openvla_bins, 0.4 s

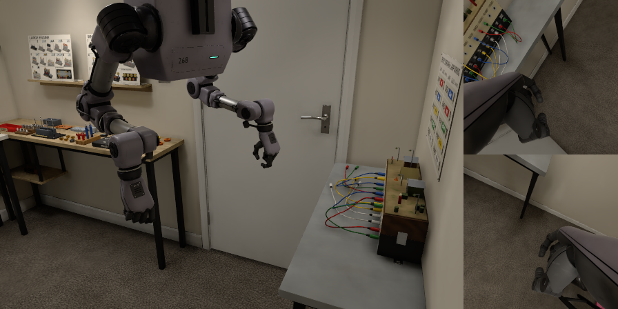R -277 183 975, -35 71 61, 64 65 -40, 10, tips 15 29 108, 22 64 110, 5 43 74, -11 40 66, -27 38 59. L 115 33 1343, -30 70 65, -62 -66 42, 11, tips 15 -28 108, 22 -64 110, 5 -44 74, -11 -40 66, -27 -38 59. Base. Camera 646, -3 -93 -35

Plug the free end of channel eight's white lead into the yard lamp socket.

128 128 128 128 128 128 28 128 128 128 128 128 128 128 128 128 128 128 128 128 128 128 128 128 128 128 128 128 28 128 128 128 128 128 128 128 128 128 128 128 128 128 128 128 118 190 178
